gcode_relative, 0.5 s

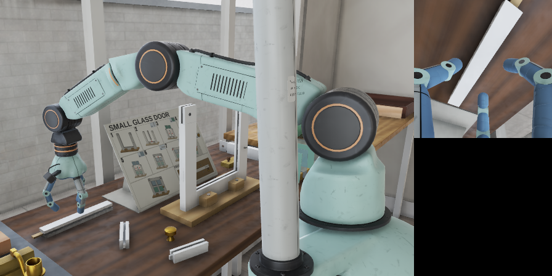R 580 324 57, 0 0 -100, 96 27 0, 66, tips 0 -41 147, 35 21 147, -35 20 147. Base. Camera -398 559 525, 78 -56 -28, -58 -82 1

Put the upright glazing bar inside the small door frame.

G91 G1 X-4.5 Y-2.0 Z-31.3 A0.0 B0.0 C0.0 S66.2
